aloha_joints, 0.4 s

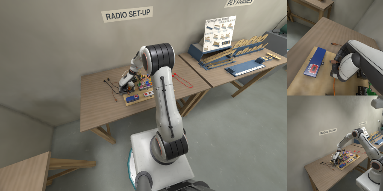R joints -3 36 95 -121 -76 99, 559 142 12, -23 -7 -97, 2 100 -8, 4, tips 23 47 155, 25 84 157, 9 62 105, -14 58 94, -31 56 85. Torso joints 508. Base. Camera 12 139 714, 57 -15 -81, -25 -97 0
[-0.046, 0.627, 1.657, -2.115, -1.325, 1.723, 0.03, 0.023, 0.047, 0.155, 0.025, 0.084, 0.157, 0.009, 0.062, 0.105, -0.014, 0.058, 0.094, -0.031, 0.056, 0.085, 0.508, 0.000, 0.000, 0.000]

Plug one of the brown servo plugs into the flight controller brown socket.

[-0.042, 0.627, 1.666, -2.108, -1.325, 1.715, 0.03, 0.023, 0.047, 0.156, 0.024, 0.084, 0.157, 0.009, 0.062, 0.105, -0.014, 0.057, 0.094, -0.030, 0.056, 0.085, 0.508, 0.000, 0.000, 0.000]
